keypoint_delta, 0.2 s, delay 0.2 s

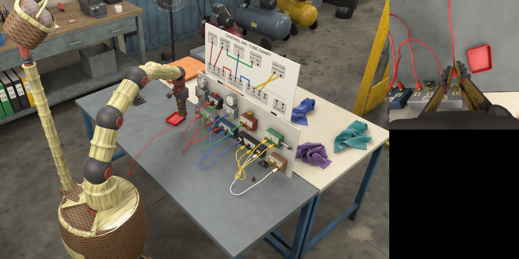R -87 1269 1796, 8 100 5, -63 1 78, 11. Base. Camera 1394, -1 61 79, 100 2 0

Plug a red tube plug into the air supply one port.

R529528525495500512508500495 B500500500
